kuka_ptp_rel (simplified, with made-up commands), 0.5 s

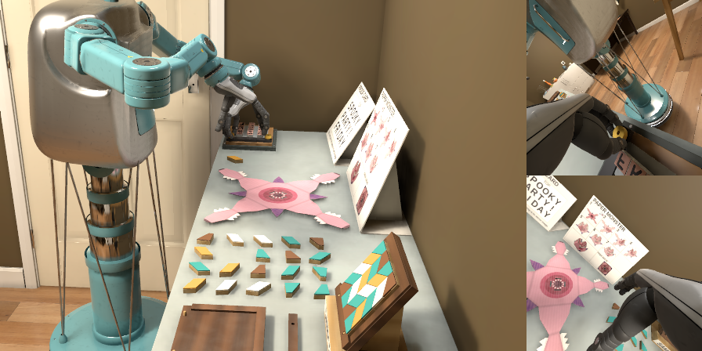R joints 88 54 -84 137 50 -88 82, 419 -182 257, 0 0 -100, 100 0 0, 96, tips 15 -12 123, 21 106 124, 4 106 125. L joints 23 58 -29 82 96 -93 -112, 340 393 51, 0 0 -100, 46 89 0, 14, tips 15 -33 124, 24 -64 125, 6 -60 125. Torso joints 362. Base. Camera 534 -1653 733, -3 92 -38, 100 5 3

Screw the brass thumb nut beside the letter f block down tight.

R: PTP_REL {A1 0.02, A2 -0.05, A3 0.00, A4 0.02, A5 0.00, A6 -0.06, A7 0.04}
L: PTP_REL {A1 -0.67, A2 0.44, A3 0.30, A4 0.55, A5 0.24, A6 0.56, A7 0.21}
L: GRIP(2.2)
L: SET_thumb({thumb_x -3.3, thumb_y 35.1, thumb_z 16.0})
L: SET_index({index_x 3.2, index_y -20.2, index_z 7.7})
L: SET_middle({middle_x 1.1, middle_y -16.9, middle_z 8.1})
